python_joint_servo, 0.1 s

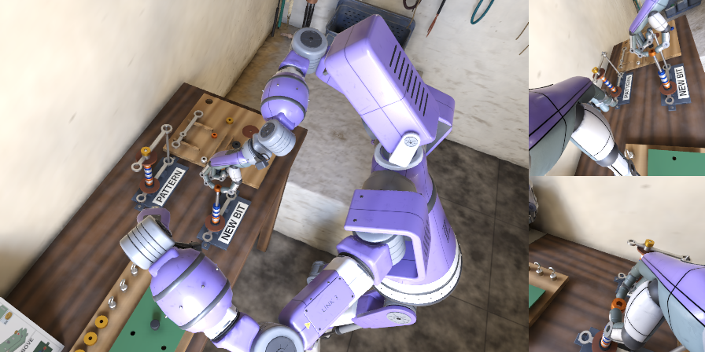R joints 121 19 -101 120 50 -72 121, 442 99 199, 2 37 -93, 100 -3 0, 7, tips 18 31 106, 18 61 108, 7 45 64, -10 42 57. L joints 84 68 -39 92 105 -87 -40, 479 326 266, 0 0 -100, -47 88 0, 96, tips 15 12 123, 21 -106 124, 4 -106 125, -13 -107 122. Torso joints 467. Base. Camera 214 745 1156, 11 -61 -78, -93 -34 13
right.servo_j([2.104, 0.333, -1.761, 2.096, 0.875, -1.258, 2.104])
right.gripper.move(0.007)
right.move_thumb(0.018, 0.031, 0.106)
right.move_index(0.018, 0.061, 0.108)
right.move_middle(0.007, 0.045, 0.064)
right.move_ring(-0.010, 0.042, 0.057)
left.servo_j([1.470, 1.183, -0.682, 1.600, 1.828, -1.525, -0.692])
left.gripper.move(0.096)
left.move_thumb(0.015, 0.012, 0.123)
left.move_index(0.021, -0.106, 0.124)
left.move_middle(0.004, -0.106, 0.125)
left.move_ring(-0.013, -0.107, 0.122)
torso.move(0.467)
base.move(0.000, 0.000, 0.000)

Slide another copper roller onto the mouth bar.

right.servo_j([2.097, 0.332, -1.765, 2.096, 0.866, -1.257, 2.107])
right.gripper.move(0.000)
right.move_thumb(0.018, 0.033, 0.105)
right.move_index(0.019, 0.057, 0.106)
right.move_ring(-0.010, 0.041, 0.058)
